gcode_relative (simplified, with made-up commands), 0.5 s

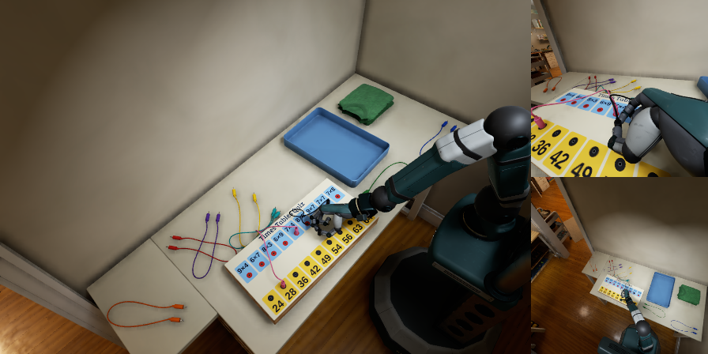R 438 364 92, 3 69 -72, 100 -5 0, 2, tips 18 35 106, 18 58 109, 6 46 62. Base. Camera 155 825 1098, 45 -41 -79, -75 -66 -8

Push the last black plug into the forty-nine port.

G91 G1 X-25.2 Y35.9 Z-9.0 A-1.1 B-1.0 C5.7 S0.0
